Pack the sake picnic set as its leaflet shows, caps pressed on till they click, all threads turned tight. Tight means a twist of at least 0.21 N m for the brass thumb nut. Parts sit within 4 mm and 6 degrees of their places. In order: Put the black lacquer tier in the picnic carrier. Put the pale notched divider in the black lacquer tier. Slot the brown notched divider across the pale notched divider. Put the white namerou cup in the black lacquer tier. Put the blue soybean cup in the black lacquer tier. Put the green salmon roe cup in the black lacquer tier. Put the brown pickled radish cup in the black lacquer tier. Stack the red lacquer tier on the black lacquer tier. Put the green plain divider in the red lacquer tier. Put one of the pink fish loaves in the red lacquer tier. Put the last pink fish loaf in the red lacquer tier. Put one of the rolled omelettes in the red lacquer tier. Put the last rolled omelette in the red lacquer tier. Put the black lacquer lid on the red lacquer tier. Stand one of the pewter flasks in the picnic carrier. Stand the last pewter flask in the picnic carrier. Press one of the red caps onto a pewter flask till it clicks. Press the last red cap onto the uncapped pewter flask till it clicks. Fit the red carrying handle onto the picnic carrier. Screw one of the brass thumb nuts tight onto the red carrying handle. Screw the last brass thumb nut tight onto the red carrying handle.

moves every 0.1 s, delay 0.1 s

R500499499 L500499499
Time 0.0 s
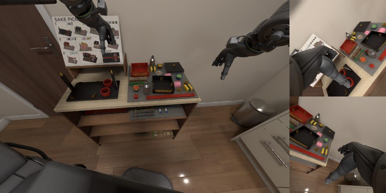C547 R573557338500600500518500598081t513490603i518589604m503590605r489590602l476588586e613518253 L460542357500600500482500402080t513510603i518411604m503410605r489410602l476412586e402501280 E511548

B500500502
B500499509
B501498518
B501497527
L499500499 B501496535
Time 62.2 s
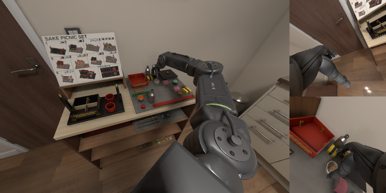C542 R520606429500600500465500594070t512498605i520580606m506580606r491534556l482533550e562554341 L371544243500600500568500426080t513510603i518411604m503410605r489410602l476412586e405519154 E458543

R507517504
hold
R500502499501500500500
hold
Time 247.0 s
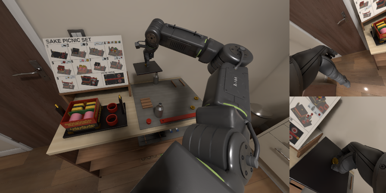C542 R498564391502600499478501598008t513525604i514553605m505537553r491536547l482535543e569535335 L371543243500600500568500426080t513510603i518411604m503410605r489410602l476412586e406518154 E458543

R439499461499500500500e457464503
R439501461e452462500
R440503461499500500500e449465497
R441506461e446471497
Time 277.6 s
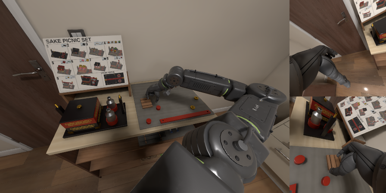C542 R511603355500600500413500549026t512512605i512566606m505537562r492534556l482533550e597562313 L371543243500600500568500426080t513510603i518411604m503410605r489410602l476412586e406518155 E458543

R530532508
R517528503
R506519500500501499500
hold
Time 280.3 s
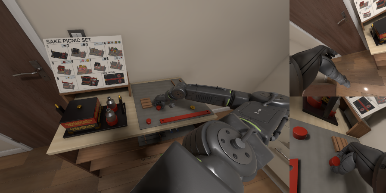C542 R520623358500600500415500553015t513519604i513557606m505537562r492534555l482533550e601564306 L371543243500600500568500426080t513510603i518411604m503410605r489410602l476412586e406518155 E458543

R492488500m500500497r500500498l500500498
R481478501r500500498
R465471502m500500497r500500498l500500498
R450470504
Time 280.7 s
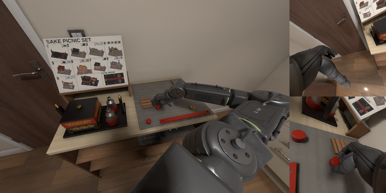C542 R518620358500600500415500553014t513520605i513556605m505537558r492534552l482533547e600564308 L371543243500600500568500426080t513510603i518411604m503410605r489410602l476412586e405518155 E458543

R440472505i501488497m500500497r500500498l501501498
R436475506
R435475507
R435475507m500501498r500501498l500500498
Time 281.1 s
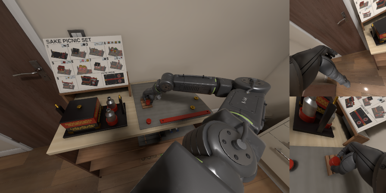C542 R500611360501600500415501553014t513520605i512556605m505537555r492534550l483534545e589559323 L371543243500600500568500426080t513510603i518411604m503410605r489410602l476412586e406518155 E458543

R436473507
R437472507e443476534
R438470504e443474528
R439468501r499501499l500501500
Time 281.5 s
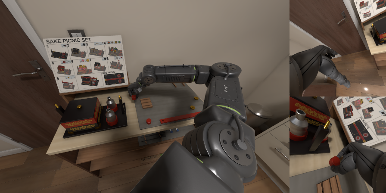C542 R478602363501600500415501553014t513520605i512557605m505538553r492535548l482534543e571551337 L371543243500600500568500426080t513510603i518411604m503410605r489410602l476412586e406518155 E458543

R441467493
R443469486
R449478480
R456489479e457485505
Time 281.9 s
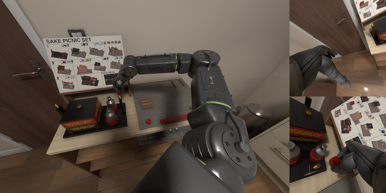C542 R458592362501600500415501553014t513520605i512556605m505538553r491536547l482535543e553543344 L371543243500600500568500426080t513510603i518411604m503410605r489410602l476412586e406518154 E458543

R470504484e469493503
R483514490
R494513496
R500508499
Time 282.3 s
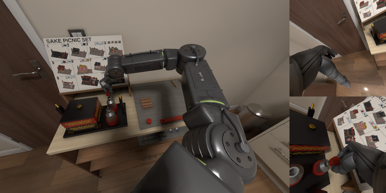C542 R445591356501600500415500553014t513520605i512556605m505538553r491536547l482535543e541540345 L371543243500600500568500426080t513510603i518411604m503410605r489410602l476412586e406518155 E458543

hold
hold
hold
hold
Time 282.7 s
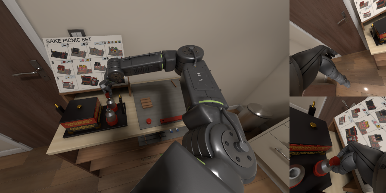C542 R445593356500600500415500553014t513520605i512556605m505538553r491536547l482535543e540540345 L371543243500600500568500426080t513510603i518411604m503410605r489410602l476412586e406518154 E458543

hold
R501500500
R500502500499500501500
R500504500
R500505500
R501505500
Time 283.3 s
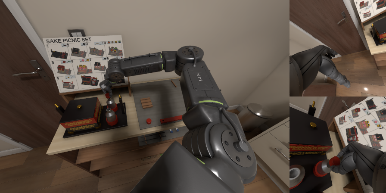C542 R445594356499600499415500553014t513520605i512556605m505538553r491536547l482535543e540541345 L371543243500600500568500426080t513510603i518411604m503410605r489410602l476412586e406518155 E458543

R501505500
R501506500
R501506499
R501506499
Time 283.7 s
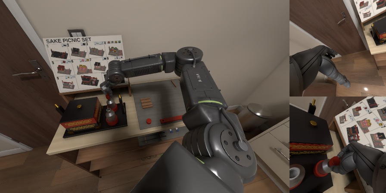C542 R445596356499600499415500553014t513520605i512556605m505538553r491536547l482535543e540542346 L371543243500600500568500426080t513510603i518411604m503410605r489410602l476412586e406518155 E458543

R501498500
hold
R501495500
hold
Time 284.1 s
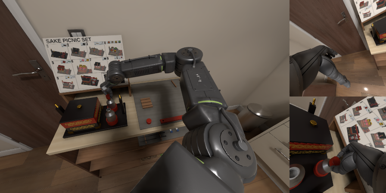C542 R445596356499600499415500553014t513520605i512556605m505538553r491536547l482535543e540542346 L371543243500600500568500426080t513510603i518411604m503410605r489410602l476412586e406518154 E458543

hold
hold
R501495499
R501491499500501501500
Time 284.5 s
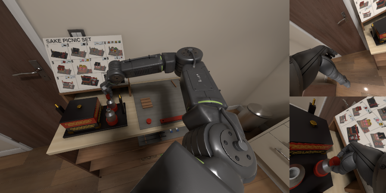C542 R445596356499600499415500553014t513520605i512556605m505538553r491536547l482535543e540542346 L371543243500600500568500426080t513510603i518411604m503410605r489410602l476412586e406518154 E458543

R501491499
hold
hold
hold
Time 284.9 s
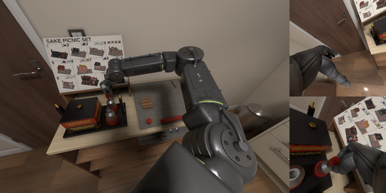C542 R445594356498600499416499554014t513520605i512556605m505538553r491536547l482535543e541541345 L371543243500600500568500426080t513510603i518411604m503410605r489410602l476412586e406518155 E458543

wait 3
R501500499
R501502500
R501505500
R501506500
R501507500
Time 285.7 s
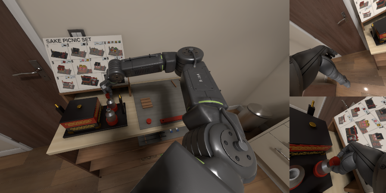C542 R445595356498600499416499554014t513520605i512556605m505538553r491536547l482535543e541542346 L371543243500600500568500426080t513510603i518411604m503410605r489410602l476412586e406518155 E458543

R501506499t499513497i502487496l500501500
R501506499
R501506500
R501505500
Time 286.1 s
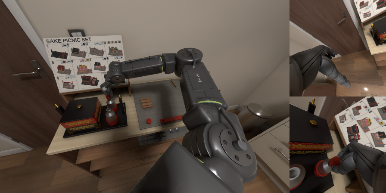C542 R445597356499600499416499554014t511520604i512556605m505538553r491536547l482535543e540543346 L371543243500600500568500426080t513510603i518411604m503410605r489410602l476412586e406518155 E458543

Rt502513497
hold
hold
hold
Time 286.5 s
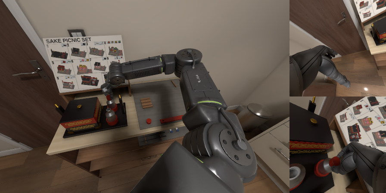C542 R445598356499600499416499554014t511520605i512556605m505538553r491536547l482535543e540543346 L371543243500600500568500426080t513510603i518411604m503410605r489410602l476412586e406518155 E458543

R501502499t503522493i504480493m500500501l500499500
R501505499t504532487i506470486
R501508499t504534486i505468485
R501509500i505468484
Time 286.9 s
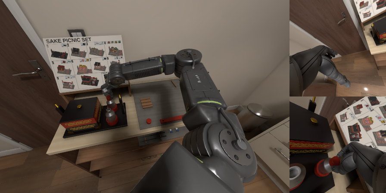C542 R445599356498600499416499554013t511521604i513556605m505538553r491536547l481535543e540544346 L371543243500600500568500426080t513510603i518411604m503410605r489410602l476412586e406518155 E458543

R501510500t505533486m500500499
Rl500501500
R501509501
R501509501
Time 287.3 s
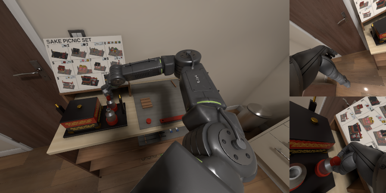C542 R444600357498600500416498554013t510521604i513556605m505538553r491536547l481535543e540545347 L371543243500600500568500426080t513510603i518411604m503410605r489410602l476412586e406518155 E458543

hold
R501510500
hold
hold
R502509501500499499500
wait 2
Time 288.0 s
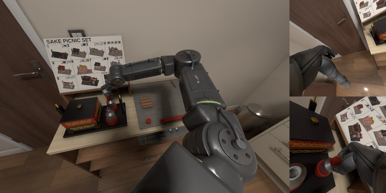C542 R444600357498600500415498553013t510521604i513555605m505538553r491536547l481535543e539545347 L371543243500600500568500426080t513510603i518411604m503410605r489410602l476412586e406518155 E458543

hold
R501500501500500500500
hold
R500501501
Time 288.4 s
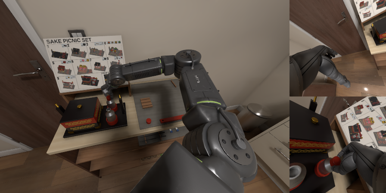C542 R444599357498600500415498553013t511521604i513555605m505538553r491536547l481535543e540545347 L371543243500600500568500426080t513510603i518411604m503410605r489410602l476412586e406518155 E458543

hold
hold
R501500500
hold
hold
